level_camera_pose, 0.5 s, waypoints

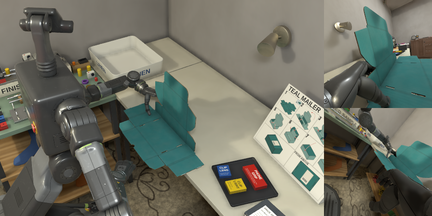R -192 1167 1066, 5 94 34, 14 -34 93, 56, tips 15 11 124, 21 82 126, 4 82 126, -12 82 122, -27 84 109. L -48 1109 1450, 23 74 -63, -85 47 25, 78, tips 21 -2 123, 22 -95 125, 4 -94 125, -12 -95 122, -28 -95 107. Base. Camera 1894, -1 60 80, 100 2 0
R452792517505594534514466593056t500500500i500500500m500500500r500500500l500500500 L488777613523574437415547525078t500500500i500500500m500500500r500500500l500500500 B500500500

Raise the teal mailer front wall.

R452792517505594534514465593046t524541491i501527496m500529498r498528496l497521492 L487782611524574437416549525090t490513496i500502500r500499500
